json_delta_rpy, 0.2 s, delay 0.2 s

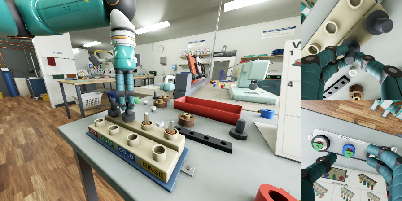R 361 -292 241, 1 0 -100, -52 86 0, 49, tips 0 -34 146, 12 33 147, -12 33 147. L 315 317 96, 0 -1 -100, 59 81 0, 7, tips 0 12 145, 12 -13 146, -12 -11 146. Base. Camera 172 68 186, 66 70 -28, 73 -68 0

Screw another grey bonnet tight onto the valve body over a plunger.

{"right": {"grip": 0.40}, "left": {"position": {"x": 0.0, "y": -0.3, "z": -0.4}, "rotation": {"roll": 0.2, "pitch": -0.2, "yaw": -23.1}, "grip": 0.00, "thumb": {"thumb_x": 0.0, "thumb_y": -1.0, "thumb_z": 0.0}, "index": {"index_x": 0.0, "index_y": 1.0, "index_z": 0.0}, "middle": {"middle_x": 0.0, "middle_y": 1.0, "middle_z": 0.0}}}
